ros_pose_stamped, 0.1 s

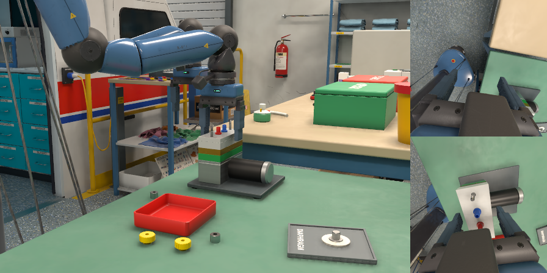R 508 -51 125, 0 0 -100, 85 -53 0, 80. L 444 200 152, 0 0 -100, 85 -53 0, 94. Base. Camera 386 -1166 347, 7 98 -20, 100 -7 0
right_pose: {position: {x: 0.5084, y: -0.0515, z: 0.1246}, orientation: {x: -0.874, y: -0.486, z: 0.000, w: 0.000}}
right_gripper: {position: 0.0801}
left_pose: {position: {x: 0.4444, y: 0.2003, z: 0.1517}, orientation: {x: 0.875, y: 0.484, z: 0.002, w: 0.000}}
left_gripper: {position: 0.0940}
base: {forward: 0.0000, left: 0.0000, turn_left: 0.000}

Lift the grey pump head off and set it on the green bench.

right_pose: {position: {x: 0.5084, y: -0.0515, z: 0.1160}, orientation: {x: -0.874, y: -0.486, z: -0.001, w: 0.000}}
left_pose: {position: {x: 0.4443, y: 0.2004, z: 0.1516}, orientation: {x: 0.875, y: 0.484, z: 0.001, w: 0.000}}
